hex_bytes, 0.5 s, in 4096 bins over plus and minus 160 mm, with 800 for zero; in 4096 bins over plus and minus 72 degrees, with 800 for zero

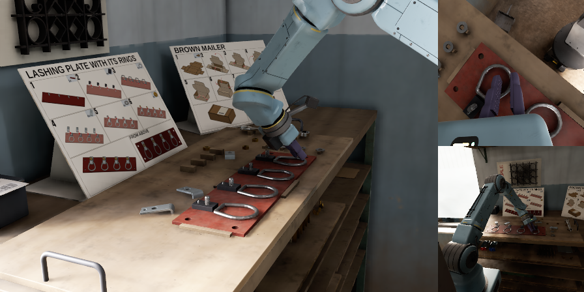R 181 318 1082, 57 78 26, 43 -1 -90, 16. Base. Camera 1187, 0 26 96, 100 2 0

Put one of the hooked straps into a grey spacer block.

7023BD6219F065C4B7827800800800
